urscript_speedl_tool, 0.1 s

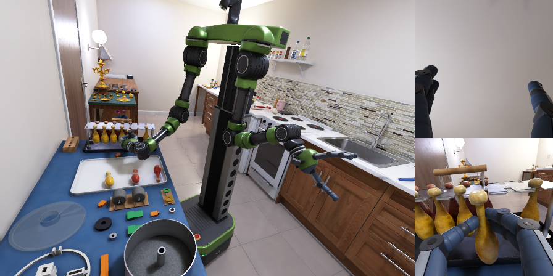R -425 525 1102, -33 4 94, 94 0 33, 10, tips 0 -15 144, 12 9 146, -12 16 146. L 465 276 489, 47 -8 -88, 4 100 -7, 126, tips 0 75 145, 12 -74 147, -12 -74 147. Base. Camera 652, 6 39 92, 99 -15 0

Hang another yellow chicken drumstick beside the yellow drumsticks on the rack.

speedl(in_tool([-0.001, 0.005, 0.019, 0.00, 0.06, -0.06]), a=5) # right
rq_move(255) # right
set_thumb([0.000, 0.000, 0.000]) # right
set_index([0.000, 0.000, 0.000]) # right
set_middle([0.000, 0.000, 0.000]) # right
speedl(in_tool([0.000, 0.000, 0.000, 0.00, 0.00, 0.00]), a=5) # left
rq_move(0) # left
set_thumb([0.000, 0.000, 0.000]) # left
set_index([0.000, 0.000, 0.000]) # left
set_middle([0.000, 0.000, 0.000]) # left
set_base([0.000, 0.000, 0.00])
